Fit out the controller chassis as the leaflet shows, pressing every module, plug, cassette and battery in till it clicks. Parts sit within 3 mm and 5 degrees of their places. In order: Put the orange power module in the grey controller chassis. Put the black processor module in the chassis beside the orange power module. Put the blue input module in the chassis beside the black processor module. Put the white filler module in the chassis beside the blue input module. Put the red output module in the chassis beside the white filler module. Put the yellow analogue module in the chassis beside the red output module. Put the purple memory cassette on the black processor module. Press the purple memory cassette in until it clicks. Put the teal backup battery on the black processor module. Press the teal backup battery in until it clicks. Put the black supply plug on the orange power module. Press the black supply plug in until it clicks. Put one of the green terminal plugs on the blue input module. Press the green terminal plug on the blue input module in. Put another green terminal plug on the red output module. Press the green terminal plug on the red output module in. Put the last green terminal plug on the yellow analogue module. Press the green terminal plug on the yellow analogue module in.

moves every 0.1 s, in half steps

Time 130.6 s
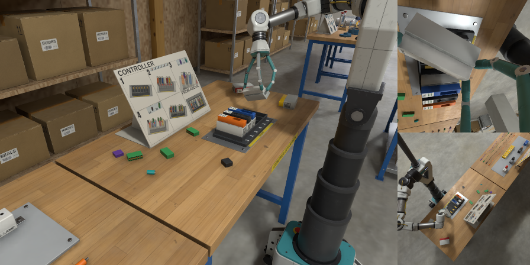C529 R568600533503586449560458432088t500394695i518514699m483514700e649517594

R484510425479484565500
R484516423481484565500
R482524423485486565500
R482532425489490562500
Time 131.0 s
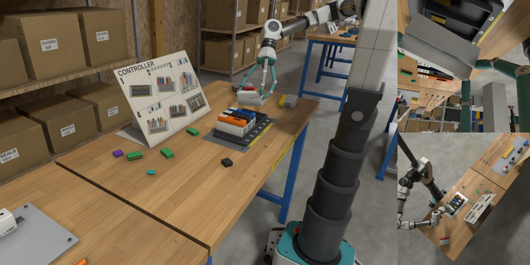C529 R563602519477575438579478443088t500394695i518514699m483514700e660525593

R483544433493494550500
R487550441496496536500e512544491
R490548459497498520500e500532494
R493538476e498524496
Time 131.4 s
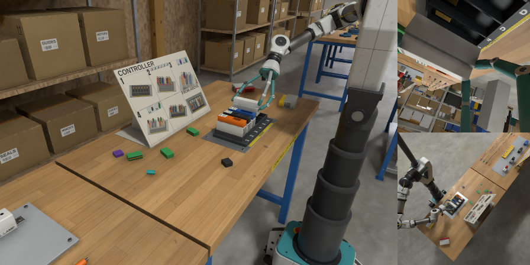C529 R559609509462566435585496447088t500394695i518514699m483514699e663532592

R499524488
R500510494
hold
hold
hold
